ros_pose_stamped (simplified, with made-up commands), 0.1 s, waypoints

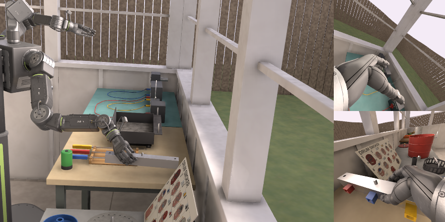R 87 -832 78, 48 -55 -69, -75 -66 0, 31, tips 13 16 105, 17 59 105, 3 59 105, -11 58 102, -23 70 92. L 499 -92 513, 48 -83 -28, -85 -52 10, 81, tips 13 10 103, 18 -89 104, 3 -89 105, -11 -90 102, -24 -88 86. Base. Camera -1060 -1841 753, 77 57 -29, 61 -79 7
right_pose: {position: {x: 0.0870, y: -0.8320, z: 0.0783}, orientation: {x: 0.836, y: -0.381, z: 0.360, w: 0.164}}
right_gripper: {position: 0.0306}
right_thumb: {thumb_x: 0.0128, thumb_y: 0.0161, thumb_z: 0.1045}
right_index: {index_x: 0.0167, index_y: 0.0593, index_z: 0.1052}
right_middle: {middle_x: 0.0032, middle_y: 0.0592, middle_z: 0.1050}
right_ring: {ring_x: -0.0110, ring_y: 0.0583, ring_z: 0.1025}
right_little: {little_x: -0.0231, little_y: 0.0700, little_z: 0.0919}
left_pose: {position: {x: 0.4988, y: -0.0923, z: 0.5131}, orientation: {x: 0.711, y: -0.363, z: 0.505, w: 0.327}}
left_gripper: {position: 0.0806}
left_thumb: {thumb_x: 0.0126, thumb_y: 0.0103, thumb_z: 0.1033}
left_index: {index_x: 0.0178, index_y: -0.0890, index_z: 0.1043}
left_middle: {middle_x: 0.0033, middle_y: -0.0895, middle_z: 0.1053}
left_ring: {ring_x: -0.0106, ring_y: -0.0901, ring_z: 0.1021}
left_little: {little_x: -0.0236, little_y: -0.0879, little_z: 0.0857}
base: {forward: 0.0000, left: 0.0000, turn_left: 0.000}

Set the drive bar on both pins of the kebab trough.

right_pose: {position: {x: 0.0974, y: -0.8264, z: 0.1698}, orientation: {x: 0.835, y: -0.379, z: 0.363, w: 0.165}}
right_gripper: {position: 0.0169}
right_thumb: {thumb_x: 0.0148, thumb_y: 0.0423, thumb_z: 0.0966}
right_index: {index_x: 0.0168, index_y: 0.0459, index_z: 0.1015}
right_middle: {middle_x: 0.0036, middle_y: 0.0528, middle_z: 0.1032}
right_ring: {ring_x: -0.0102, ring_y: 0.0551, ring_z: 0.1022}
right_little: {little_x: -0.0229, little_y: 0.0703, little_z: 0.0919}
left_pose: {position: {x: 0.4992, y: -0.0910, z: 0.5129}, orientation: {x: 0.711, y: -0.363, z: 0.506, w: 0.327}}
base: {forward: -0.0002, left: -0.0001, turn_left: 0.000}
